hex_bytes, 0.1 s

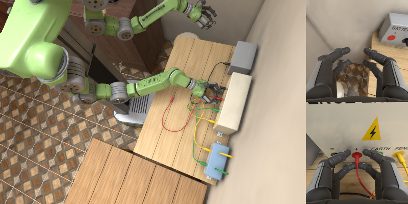R 155 930 284, 81 49 -32, -36 -1 -93, 27, tips 18 -22 146, 18 21 146, -18 10 142, -18 -9 142. L 162 889 727, 81 57 -14, -16 0 -99, 32, tips 18 23 146, 18 -24 146, -18 -24 147, -18 24 147. Base. Camera 1847, -19 94 28, 98 20 0

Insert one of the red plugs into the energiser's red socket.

8107FF814800800800C8E800800800800800800800800800800800800800800800800800800C00800800800800800800800800800800800800800800800
